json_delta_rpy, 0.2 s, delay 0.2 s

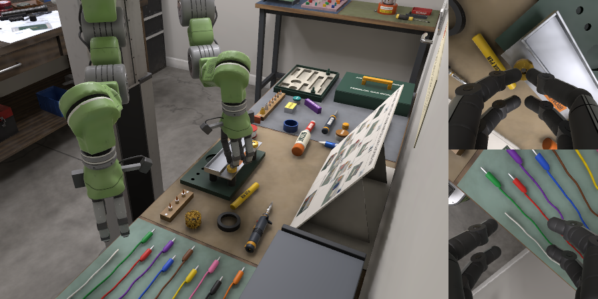R 320 -480 993, 0 0 -100, 75 -66 0, 56, tips 18 -36 147, 18 36 147, -18 36 147, -18 -36 146. L 414 -118 956, 5 6 -100, -78 63 0, 4, tips 19 10 147, 18 -10 147, -18 -10 147, -18 10 147. Base. Camera 792 -871 1551, -40 73 -56, 87 49 1

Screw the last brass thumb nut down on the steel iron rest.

{"left": {"position": {"x": 1.1, "y": -0.6, "z": -9.2}, "rotation": {"roll": 0.1, "pitch": 0.0, "yaw": -4.3}}}
